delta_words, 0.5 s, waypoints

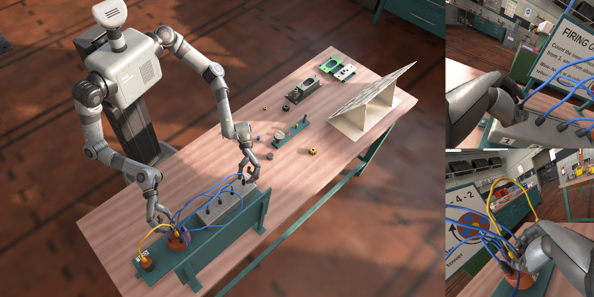R -254 1287 482, 76 48 -44, -49 -2 -87, 22, tips 17 27 124, 25 66 124, 6 66 124, -13 40 67. L 60 1302 697, -44 51 -74, -87 -4 49, 23, tips 17 -27 123, 25 -66 124, 6 -67 124, -13 -40 67. Base. Camera 2282, -2 83 55, 100 3 0

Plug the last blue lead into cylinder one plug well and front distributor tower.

R right 0 close 12t500507500i500494500m500494500r500500500 L right 0 tipaway 0 close 10t500496500i500506500m500506500r500500500 B500500500
